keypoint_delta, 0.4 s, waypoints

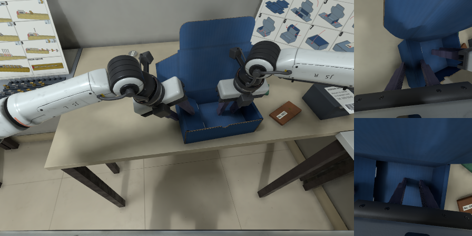R 173 479 384, -4 97 24, 99 0 17, 38. L 20 437 337, 45 84 31, 87 -49 6, 46. Base. Head 0 54. Camera 1297, 0 81 59, 100 0 0

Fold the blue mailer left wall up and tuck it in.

R500508500495500497504500499 L535514502444542500419508487 B500500500
